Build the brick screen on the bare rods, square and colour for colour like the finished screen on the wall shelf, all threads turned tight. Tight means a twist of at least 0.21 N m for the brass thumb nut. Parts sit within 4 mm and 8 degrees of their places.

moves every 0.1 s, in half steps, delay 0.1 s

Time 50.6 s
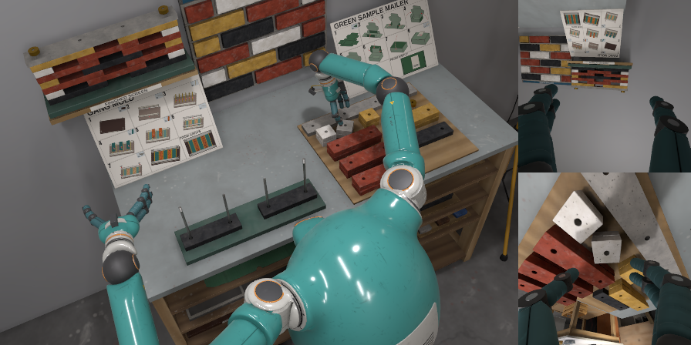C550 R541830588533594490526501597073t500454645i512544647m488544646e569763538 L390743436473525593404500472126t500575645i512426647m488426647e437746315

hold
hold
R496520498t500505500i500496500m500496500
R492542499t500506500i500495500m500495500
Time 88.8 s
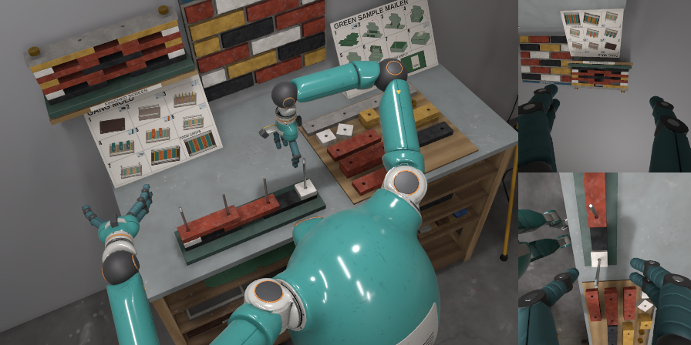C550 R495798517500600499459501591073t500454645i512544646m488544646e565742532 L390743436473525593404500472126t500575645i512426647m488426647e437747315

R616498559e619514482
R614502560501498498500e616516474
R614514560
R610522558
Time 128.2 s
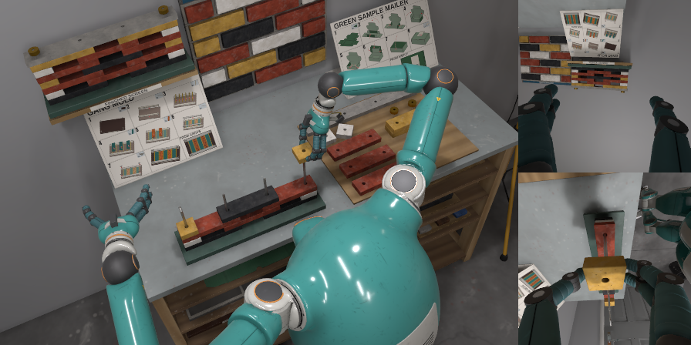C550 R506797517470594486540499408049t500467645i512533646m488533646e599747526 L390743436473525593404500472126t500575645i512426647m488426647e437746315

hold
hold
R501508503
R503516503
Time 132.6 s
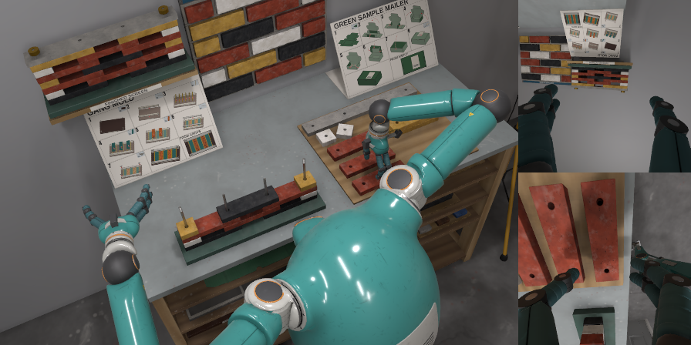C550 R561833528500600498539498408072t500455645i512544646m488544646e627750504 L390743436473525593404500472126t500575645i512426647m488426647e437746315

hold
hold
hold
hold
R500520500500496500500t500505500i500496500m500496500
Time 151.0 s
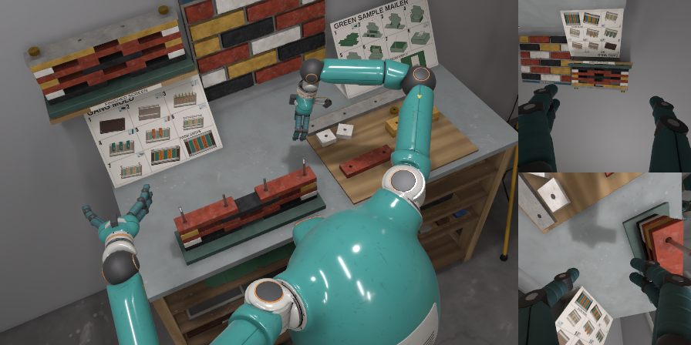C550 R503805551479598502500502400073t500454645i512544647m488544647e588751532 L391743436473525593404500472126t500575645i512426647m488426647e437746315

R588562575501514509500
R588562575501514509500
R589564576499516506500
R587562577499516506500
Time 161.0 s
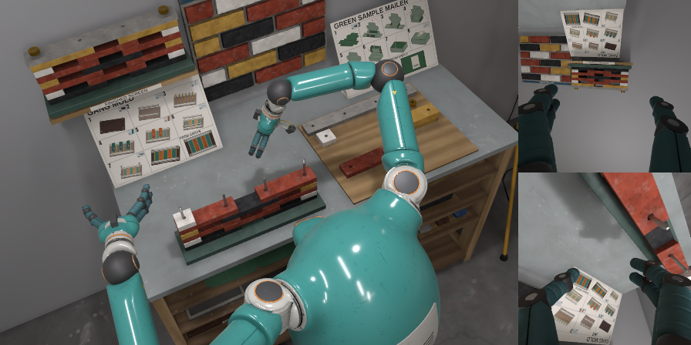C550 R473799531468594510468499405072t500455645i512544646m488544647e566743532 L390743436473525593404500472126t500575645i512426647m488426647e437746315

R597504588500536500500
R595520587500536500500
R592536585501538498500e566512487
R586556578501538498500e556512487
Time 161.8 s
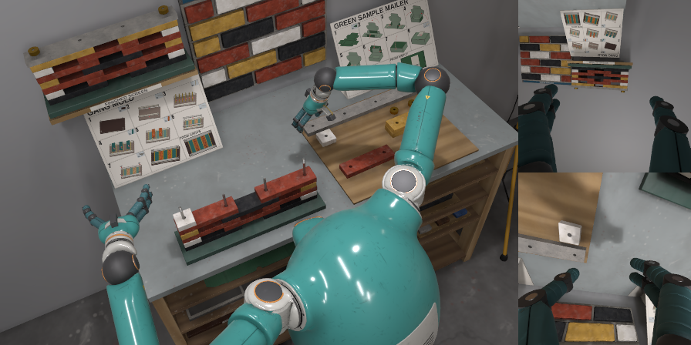C550 R511815566478594525423499436072t500455645i512544646m488544647e595750529 L390743436473525593404500472126t500575645i512426647m488426647e437746315

R561586557500534500500
R548570545500526500500
R535548530501518498500
R517524516
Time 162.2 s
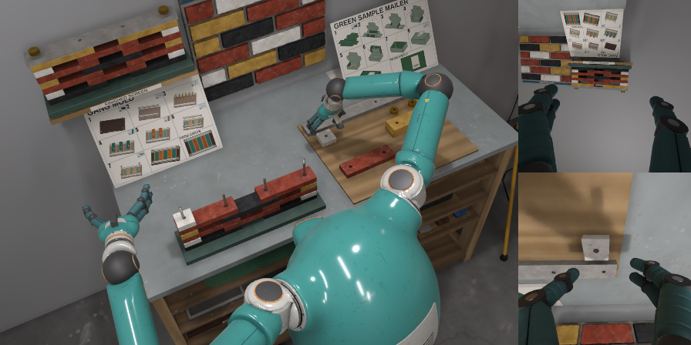C550 R524833578485595529410499456072t500455645i512544646m488544647e598756530 L390743436473525593404500472126t500575645i512426647m488426647e437746315

R505508504502502501500
hold
hold
R499520497t500505500i500496500m500496500
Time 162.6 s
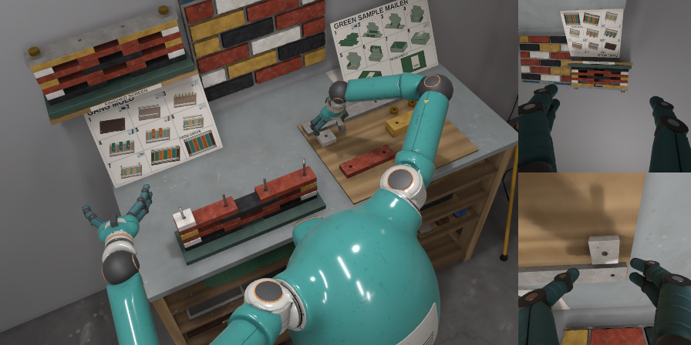C550 R527836580486594530408500460072t500455645i512544646m488544647e598757530 L390743436473525593404500472126t500575645i512426647m488426647e437746315

R499542497i500495500m500495500
R501558498t500506500i500495500m500495500
R500556500500502500500t500505500i500495500m500495500e485512509
R500546500t500505500i500495500m500495500
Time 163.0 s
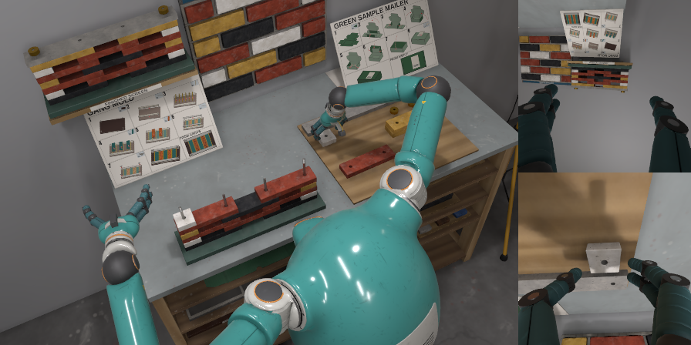C550 R527844579486594530409500460064t500459645i512540646m488540647e596759531 L390743436473525593404500472126t500575645i512426647m488426647e437746315

R500532500t500505500i500495500m500495500
R500518500t500505500i500495500m500495500
R500506500t500504500i500495500m500495500
Rt500501500i500499500m500499500
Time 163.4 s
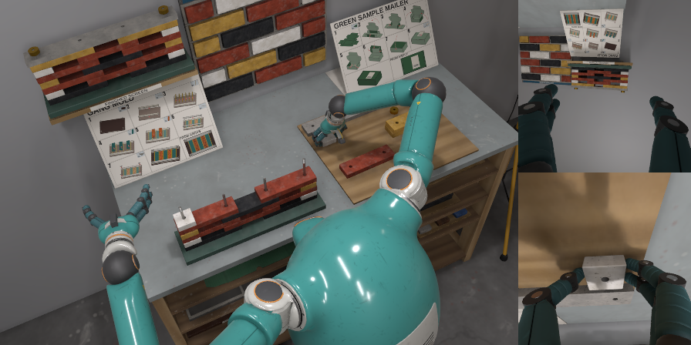C550 R527851579486594530408500460054t500464645i512535646m488535647e594761532 L390743436473525593404500472126t500575645i512426647m488426647e437746315

Rt500513497i500490498m500490498
Rt500527492i500480495m500480495
R502498501t500536487i500472492m500472492
R502476501t500534487
R500448500t500535487i500471492m500471492
R498416495t500534487
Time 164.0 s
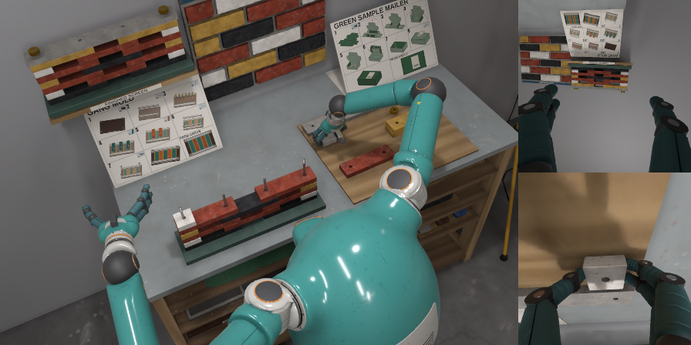C550 R527850579487594530408500460050t500467645i512534646m488534646e595761532 L390743436473525593404500472126t500575645i512426647m488426647e437746315

R495400487500504500500
R489404471500524500500
R483418458500544500500
R481426448500554500500e478472501
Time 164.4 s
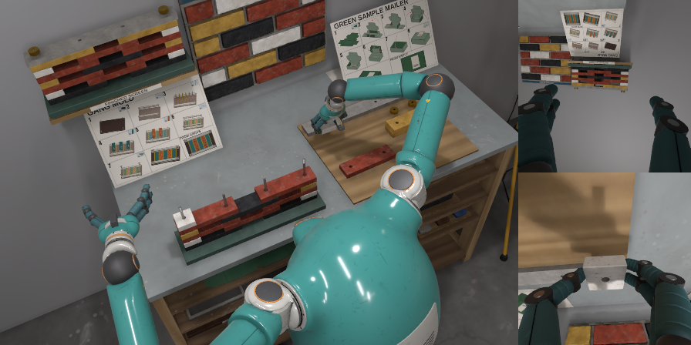C550 R526830576489594531406500467049t500467645i512534646m488534646e598755529 L391743436473525593404500472126t500575645i512426647m488426647e437746315

R478428445498556499500e470472504
R479430443498556499500e463472506
R480432441498556499500e458472506
R478434440500556500500e456472505
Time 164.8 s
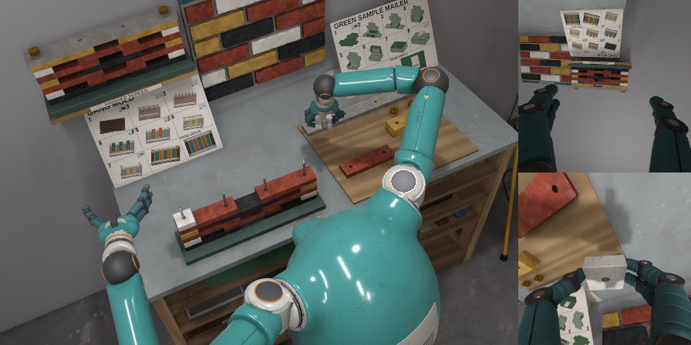C550 R522815565503594533400501507049t500467645i512534646m488534646e593749530 L390743436473525593404500472126t500575645i512426647m488426647e437746315

R478442436500556500500e450472505
R474446430500556500500
R472458425498556499500
R471474420498556499500
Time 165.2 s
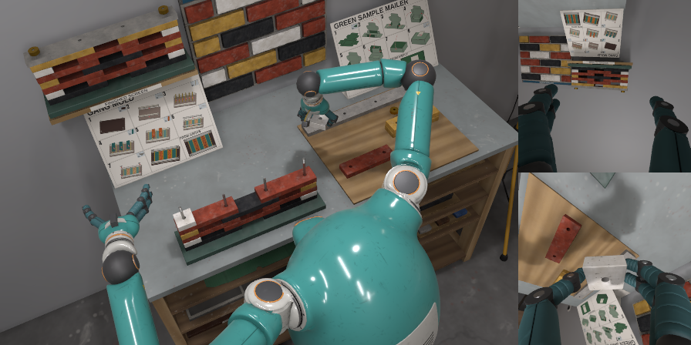C550 R517801551516594530411501546049t500467645i512534646m488534646e582743530 L390743436473525593404500472126t500575645i512426647m488426647e437746315

R470486417500556500500
R469494415500556500500
R470498417500554500500e444478493
R476500431500546500500
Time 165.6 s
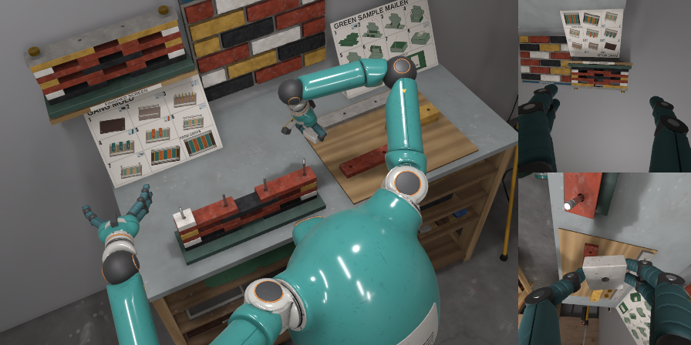C550 R511797533528594521437501578049t500467645i512534646m488534646e569739531 L390743436473525593404500472126t500575645i512426647m488426647e437746315

R484500447500536500500
R490500472499520502500
R497500492
hold
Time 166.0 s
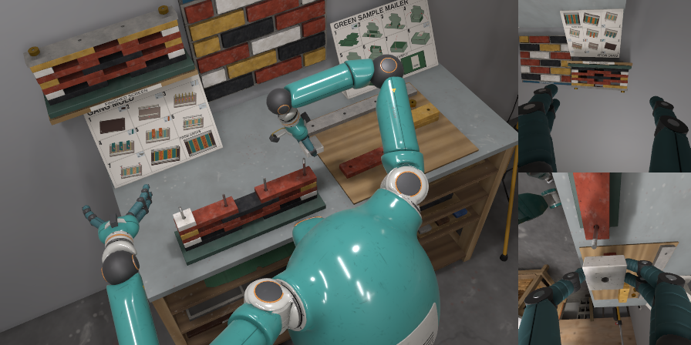C550 R507797521532594513460501592049t500467645i512534646m488534646e561736529 L390743436473525593404500472126t500575645i512426647m488426647e437746315

R500500500498500499500
R500500500
R496500498
R483500484
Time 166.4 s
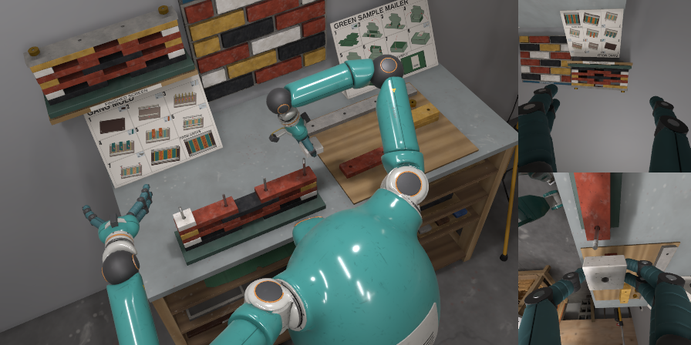C550 R507797521532594512460502592049t500467645i512534646m488534646e561736529 L390743436473525593404500472126t500575645i512426647m488426647e437746315

R468498469
R468502469
R478508475500502500500
R490514487
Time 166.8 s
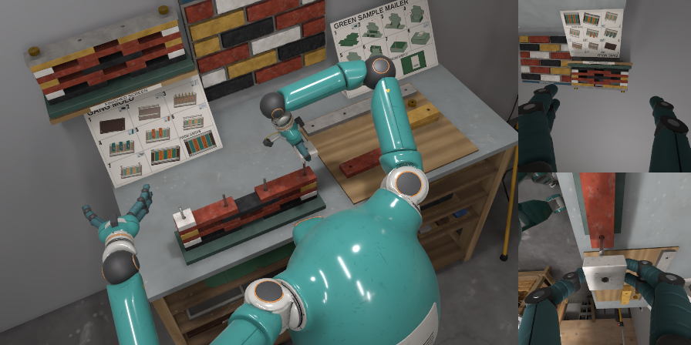C550 R502798516532594513460502592049t500467645i512534646m488534646e555736528 L390743436473525593404500472126t500575645i512426647m488426647e437746315

R497516497
R500524500
R500534500
R500552500
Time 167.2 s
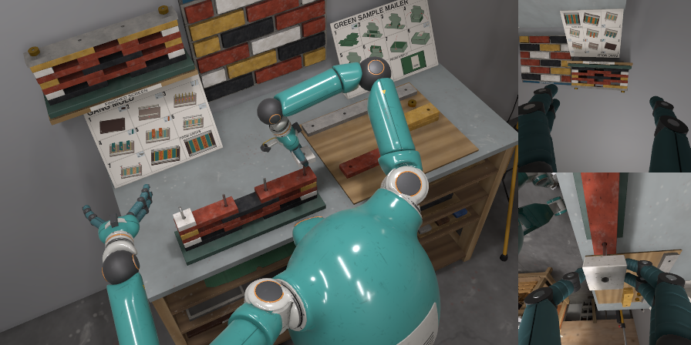C550 R501801514532594512461502592049t500467645i512534646m488534646e553737529 L390743436473525593404500472126t500575645i512426647m488426647e437746315

R501566503e492522509
R502566501
R500552500
R498534499
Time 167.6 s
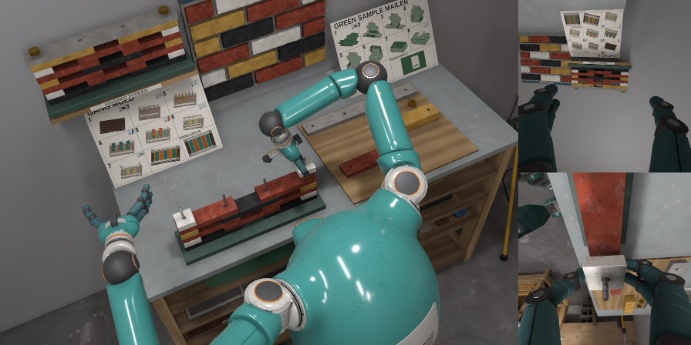C550 R501814514533594512461502592049t500467645i512534646m488534646e551742531 L390743436473525593404500472126t500575645i512426647m488426647e437747316

R500522500
R500510500
hold
hold
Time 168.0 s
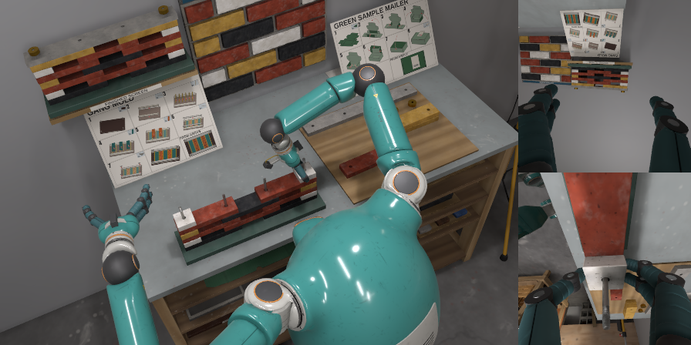C550 R501819514532594512461502592049t500467645i512534646m488534646e550744532 L390743436473525593404500472126t500575645i512426647m488426647e437747315

R500500500t500527492i500478495m500477495
Rt500509498i500492499m500492499
Rt500499500i500501500m500501500
R500496500t500498500i500502500m500502500
R500474500t500497500i500503500m500503500
R502446501t500497500i500504500m500504500
R509416504t500489500i500509500m500509500
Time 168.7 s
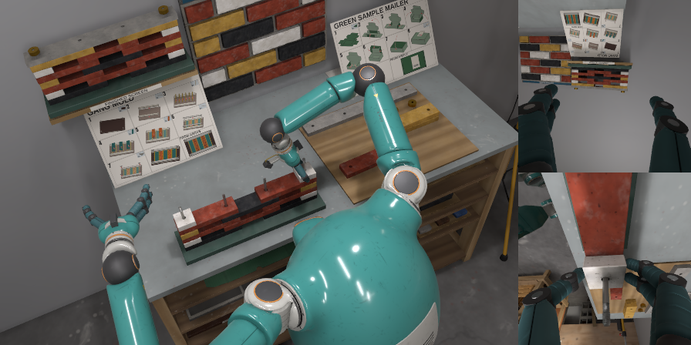C550 R501817514533594512461502592055t500464645i512536646m488536647e550744531 L390743436473525593404500472126t500575645i512426647m488426647e437747315

R521400511t500491500i500507500m500507500
R555424535498500506500m500505500
R589460556495498511500t500498500e626496500
R609490566494498513500e650512495
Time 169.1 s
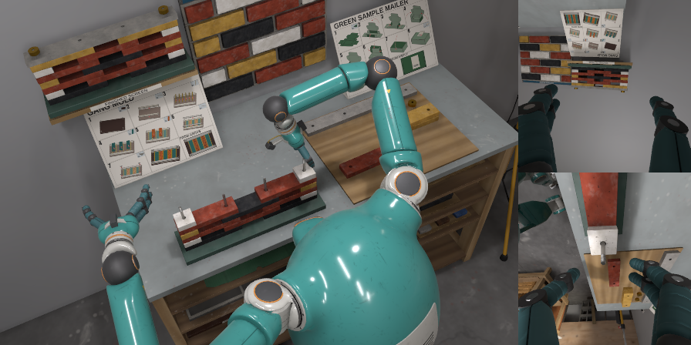C550 R506800518531594512461501592071t500455645i512544646m488543647e561737530 L390743436473525593404500472126t500575645i512426647m488426647e437747315

R611502565494500513500
R607522564494500513500
R602538561494498513500
R595558558494498513500
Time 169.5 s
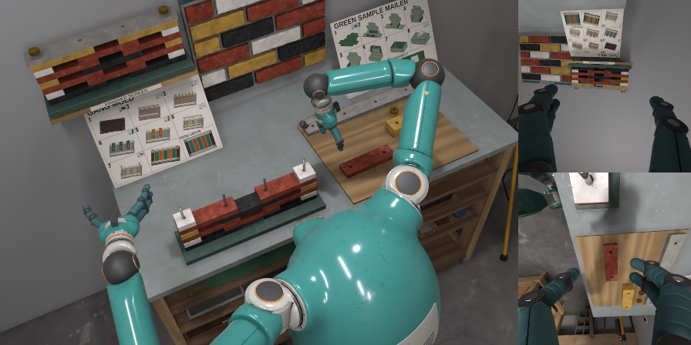C550 R530800532520598508460501592072t500455645i512544646m488544647e592742527 L391743436473525593404500472126t500575645i512426647m488426647e437746315

R588574553494500513500
R579586549494500513500
R574592545494498513500
R571590544495498511500
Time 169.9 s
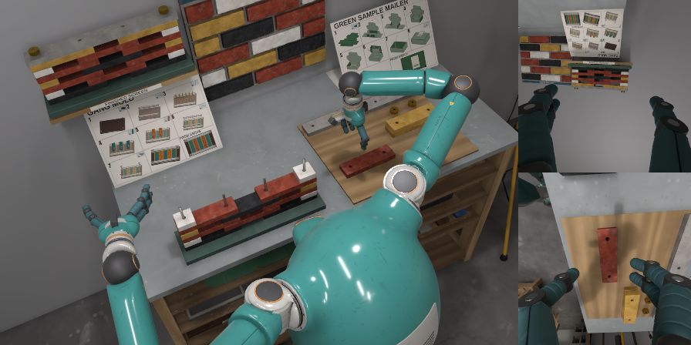C550 R549815543511599503459502591072t500455645i512544646m488544647e613750518 L391743436473525593404500472126t500575645i512426647m488426647e437746315

R565584541497500512500
R554568532498500510500
R538546523499500506500
R519524512498500504500
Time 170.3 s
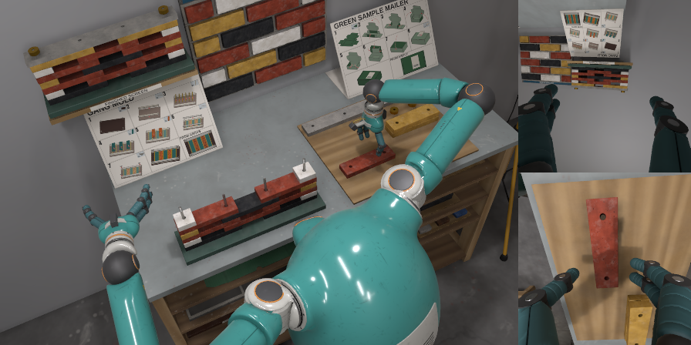C550 R562833551502600500459501591072t500455645i512544646m488544647e621752512 L390743436473525593404500472126t500575645i512426647m488426647e437746315

hold
hold
hold
hold
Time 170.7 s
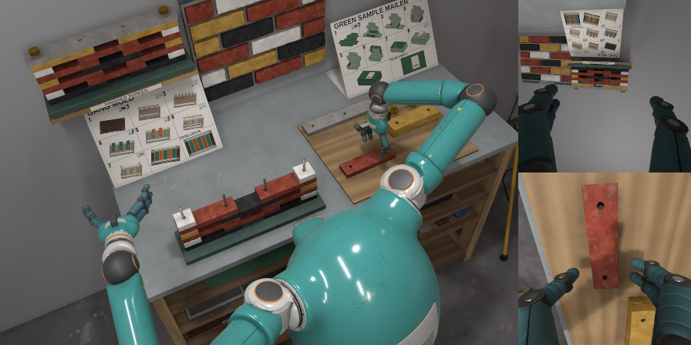C550 R565836553500600499459501591072t500455645i512544646m488544647e621753512 L390743436473525593404500472126t500575645i512426647m488426647e437746315

R499520497500498500500t500505500i500495500m500496500
R499542497m500495500
R498556499t500506500i500495500m500495500
R497556501t500505500i500495500m500495500
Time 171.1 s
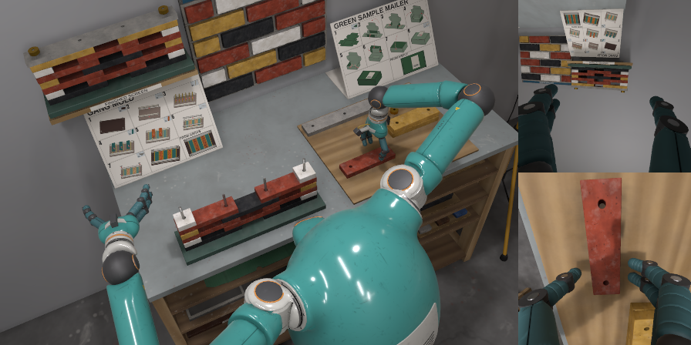C550 R564842553500600499458501591065t500458645i512540646m488541647e620753513 L390743436473525593404500472126t500575645i512426647m488426647e437746315

R500546500t500505500i500495500m500495500
R500532500t500505500i500495500m500495500
R500516500t500505500i500495500m500495500
Rt500505500i500495500m500495500
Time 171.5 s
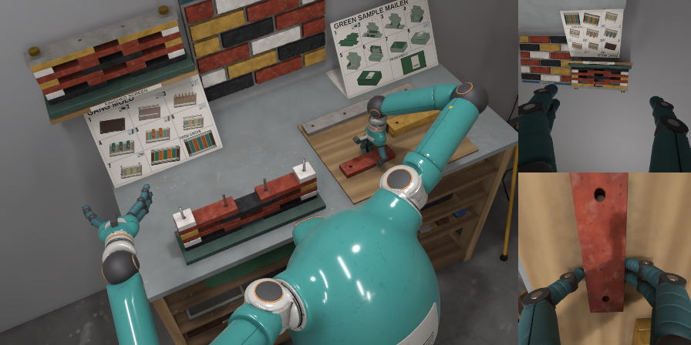C550 R564850553500600499458501591055t500464645i512535646m488536647e618755516 L390743436473525593404500472126t500575645i512426647m488426647e437746315

Rt500500501i500500501m500499500
Rt500513497i500490498m500490498
Rt500527492i500480495m500480495
R500496500t500536486i500472492m500472492
R500474500
R498444499t500535487i500471492m500471492
R496410498
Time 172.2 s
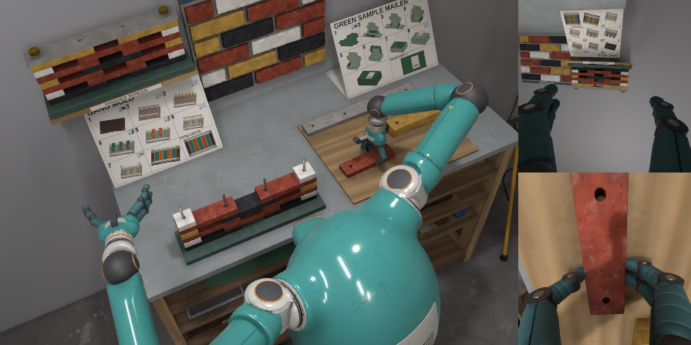C550 R564849553500600499458501591050t500467645i512533646m488533646e618754516 L390743436473525593404500472126t500575645i512426647m488426647e437746315

R490388498
R466384494
R439392491
R418402488
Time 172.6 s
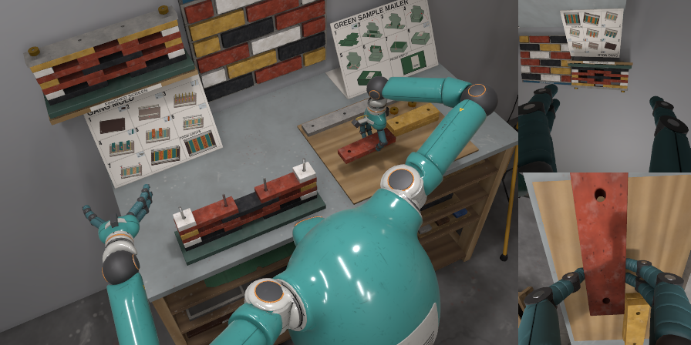C550 R561827552500600499458501591049t500467645i512533646m488533646e621752512 L391743436473525593404500472126t500575645i512426647m488426647e437746315

R410410487
R403416482500502500500e434478541
R399424476e424468539
R392438468
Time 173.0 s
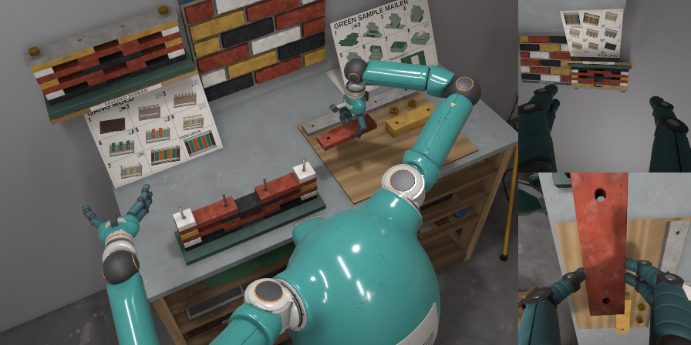C550 R542808549501600499458501591049t500467645i512533646m488533646e611749520 L390743436473525593404500472126t500575645i512426647m488426647e437746315

R388458461
R385472455
R384486450
R383494447500502500500e394478519
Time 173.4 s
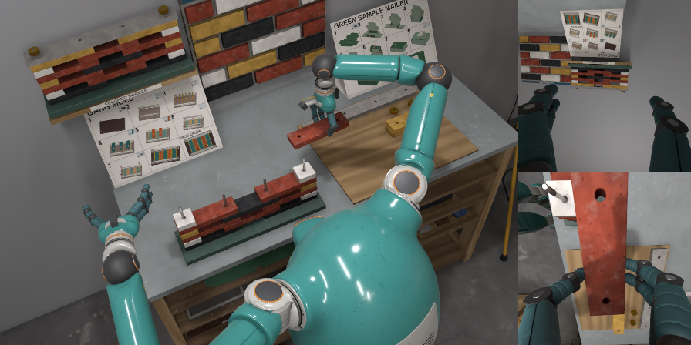C550 R518798541501600499459501591049t500467645i512533646m488533646e591743528 L390743436473525593404500472126t500575645i512426647m488426647e437746315

R384498446e391476510
R384500446
R384500446
R388500447
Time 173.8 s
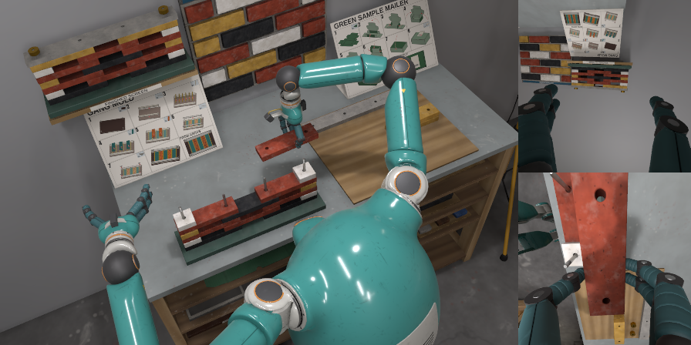C550 R493797530502600499459502591049t500467645i512533646m488533646e567739531 L390743436473525593404500472126t500575645i512426647m488426647e437746315

R395498450499502502500e399494482
R417498460e422492479
R444498474
R472496488
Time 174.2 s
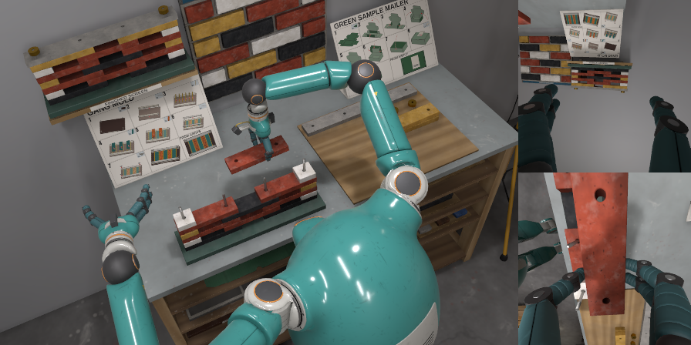C550 R471798519502600498460502592049t500467645i512533646m488533646e545738527 L390743436473525593404500472126t500575645i512426647m488426647e437746315

hold
hold
hold
R493500475
